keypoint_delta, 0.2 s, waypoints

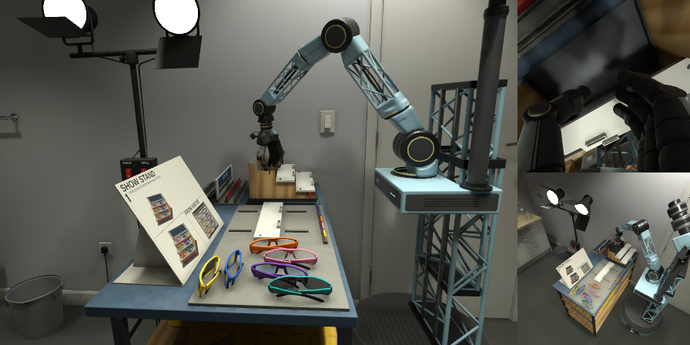R 46 307 1553, 7 99 7, 65 -10 75, 38, tips 0 -33 176, 30 29 178, 0 29 178, -30 28 178. Base. Camera 452, -1 22 98, 100 3 0

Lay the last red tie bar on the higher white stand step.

R451521488518497537438499511t500515500i500486500m500488500r500487500 B500500499
